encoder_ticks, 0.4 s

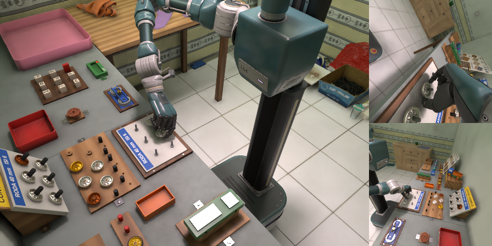R joints 96 68 -120 130 -85 29 120, 383 -96 32, 35 11 -93, -24 97 2, 27, tips 14 17 124, 15 74 126, 7 45 63, -10 43 56, -22 42 51. Torso joints 626. Base. Camera 680 524 765, -37 -59 -71, -84 54 0
3142,2820,682,3530,1082,2383,3412,27,14,17,124,15,74,126,7,45,63,-10,43,56,-22,42,51,626,0,0,2048

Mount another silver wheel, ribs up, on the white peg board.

3184,2819,717,3532,1117,2431,3438,41,15,8,124,15,84,126,7,44,74,-10,41,64,-22,41,58,626,0,0,2048
